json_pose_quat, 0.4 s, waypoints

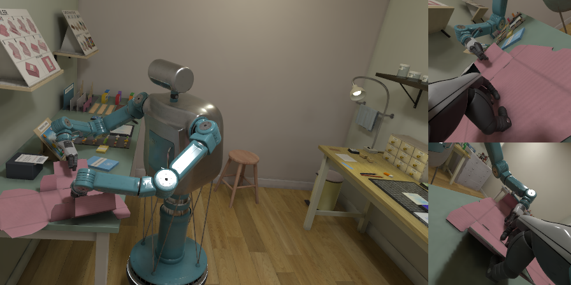R 497 -176 844, 4 20 -98, 17 96 21, 24, tips 16 18 107, 17 70 107, 6 43 74. L 558 25 801, -2 -15 -99, 14 98 -15, 11, tips 17 -29 105, 18 -65 108, 6 -44 74. Base. Camera 1068 1160 1570, -70 -63 -34, -70 69 16
{"right": {"position": [0.497, -0.176, 0.844], "rotation": [0.009, 0.085, 0.991, 0.104], "gripper": 0.024, "thumb": [0.016, 0.018, 0.107], "index": [0.017, 0.070, 0.107], "middle": [0.006, 0.043, 0.074]}, "left": {"position": [0.558, 0.025, 0.801], "rotation": [0.002, -0.070, -0.995, 0.077], "gripper": 0.011, "thumb": [0.017, -0.029, 0.105], "index": [0.018, -0.065, 0.108], "middle": [0.006, -0.044, 0.074]}, "base": [0.000, 0.000, 0.000]}

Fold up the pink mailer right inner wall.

{"right": {"position": [0.497, -0.179, 0.852], "rotation": [0.010, 0.089, 0.991, 0.100], "gripper": 0.020, "thumb": [0.016, 0.019, 0.106], "index": [0.018, 0.062, 0.108]}, "left": {"position": [0.558, 0.026, 0.797], "rotation": [0.004, -0.070, -0.994, 0.078], "gripper": 0.013, "thumb": [0.016, -0.027, 0.106], "middle": [0.005, -0.044, 0.075]}}
